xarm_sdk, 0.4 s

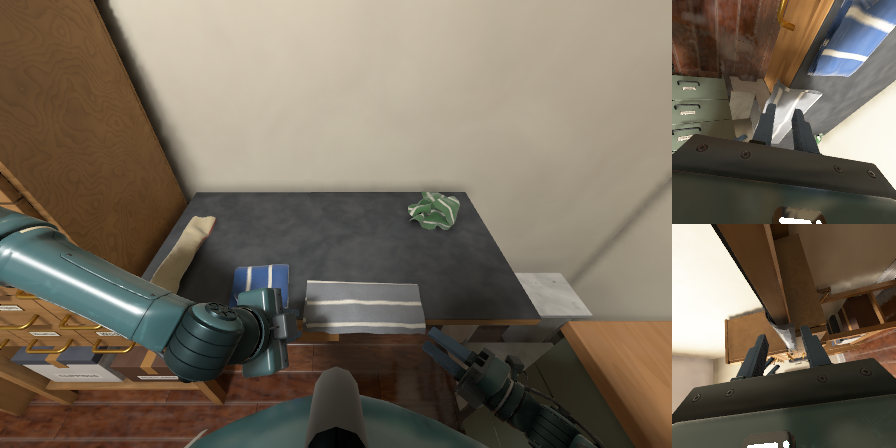R 357 -191 845, 71 71 -2, -2 -1 -100, 46. L 350 76 927, 51 -29 -81, 86 17 48, 24. Base. Head 0 42. Camera 113 0 1379, 74 0 -67, 0 -100 0
right.set_servo_cartesian([357.3, -190.6, 845.2, -91.1, 0.2, -45.1])
right.set_gripper_position(356)
left.set_servo_cartesian([350.3, 76.5, 927.0, 149.3, 19.9, 90.0])
left.set_gripper_position(186)
base.move(0.0, 0.0, 0.0)
head.move(0.1, 42.1)

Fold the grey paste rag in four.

right.set_servo_cartesian([375.1, -172.9, 845.2, -91.2, 0.3, -45.1])
left.set_servo_cartesian([350.4, 76.5, 927.0, 149.3, 19.8, 90.0])
base.move(-0.1, 0.0, 0.0)
